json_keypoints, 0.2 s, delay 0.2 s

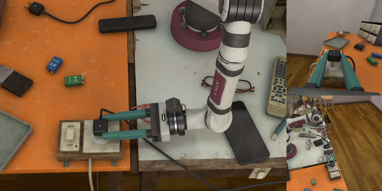R 444 36 72, 65 -75 -14, -76 -65 0, 35. Camera 762 354 874, -45 -32 -83, -62 78 3
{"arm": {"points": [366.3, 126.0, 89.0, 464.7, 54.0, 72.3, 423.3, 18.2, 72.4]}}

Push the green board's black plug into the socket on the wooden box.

{"arm": {"points": [366.4, 126.5, 72.2, 451.8, 43.2, 55.5, 436.7, 30.1, 55.5]}}
